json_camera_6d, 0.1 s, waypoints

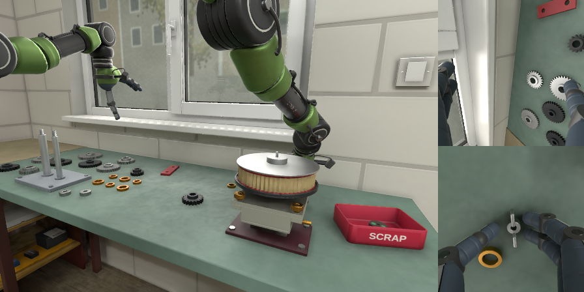R 243 154 718, -2 98 21, -23 20 -95, 28, tips 0 -23 145, 12 22 147, -12 22 147. L -348 -169 899, 27 58 77, -33 81 -49, 126, tips 0 75 145, 12 -74 147, -12 -74 147. Base. Camera 315, 2 -98 -21
{"right": {"position": [0.243, 0.154, 0.718], "rotation": [0.974, 0.066, -0.218, -0.227, 0.200, -0.953], "gripper": 0.028, "thumb": [0.000, -0.023, 0.145], "index": [0.012, 0.022, 0.147], "middle": [-0.012, 0.022, 0.147]}, "left": {"position": [-0.348, -0.169, 0.899], "rotation": [0.906, 0.121, -0.405, -0.328, 0.805, -0.494], "gripper": 0.126, "thumb": [0.000, 0.075, 0.145], "index": [0.012, -0.074, 0.147], "middle": [-0.012, -0.074, 0.147]}, "base": [0.000, 0.000, 0.000]}

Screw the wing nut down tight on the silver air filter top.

{"right": {"position": [0.243, 0.155, 0.719], "rotation": [0.973, 0.066, -0.222, -0.231, 0.199, -0.952], "gripper": 0.023, "thumb": [0.000, -0.018, 0.145], "index": [0.012, 0.017, 0.147], "middle": [-0.012, 0.017, 0.147]}, "left": {"position": [-0.348, -0.169, 0.900], "rotation": [0.906, 0.118, -0.407, -0.330, 0.799, -0.503], "gripper": 0.126, "thumb": [0.000, 0.075, 0.145], "index": [0.012, -0.074, 0.147], "middle": [-0.012, -0.074, 0.147]}, "base": [0.000, 0.000, 0.000]}
